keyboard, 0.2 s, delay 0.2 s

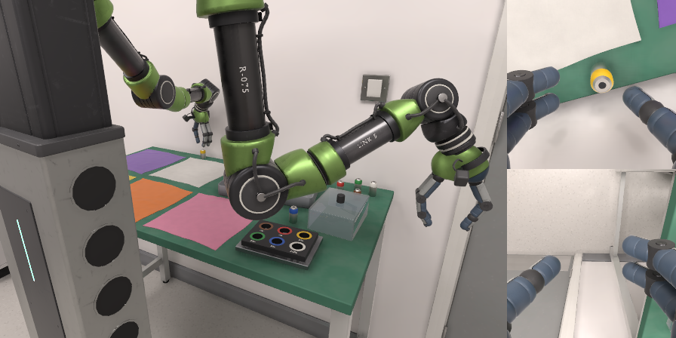R 378 316 568, 0 100 1, -92 0 38, 49, tips 0 -34 146, 12 32 147, -12 32 147. L -227 386 1392, 0 100 0, -62 0 78, 50, tips 0 34 146, 12 -33 146, -12 -33 146. Base. Camera 469, 0 35 94, 100 0 0

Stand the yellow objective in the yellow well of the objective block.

-
